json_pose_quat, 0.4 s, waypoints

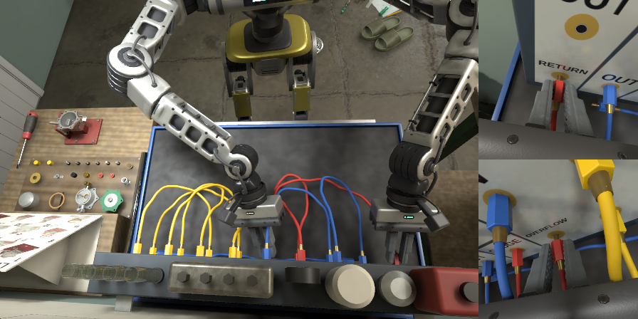R 672 -51 63, 76 16 -62, -8 -94 -34, 15. L 696 214 63, 74 -7 -67, -9 -100 0, 15. Base. Camera 735 -30 748, -38 -10 -92, 4 99 -12
{"right": {"position": [0.672, -0.051, 0.063], "rotation": [0.142, -0.895, 0.110, -0.409], "gripper": 0.015}, "left": {"position": [0.696, 0.214, 0.063], "rotation": [0.017, 0.913, -0.043, 0.406], "gripper": 0.015}, "base": [0.000, 0.000, 0.000]}

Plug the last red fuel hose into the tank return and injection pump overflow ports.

{"right": {"position": [0.679, -0.052, 0.062], "rotation": [0.143, -0.894, 0.109, -0.410], "gripper": 0.000}, "left": {"position": [0.702, 0.214, 0.062], "rotation": [0.017, 0.912, -0.043, 0.408], "gripper": 0.000}}
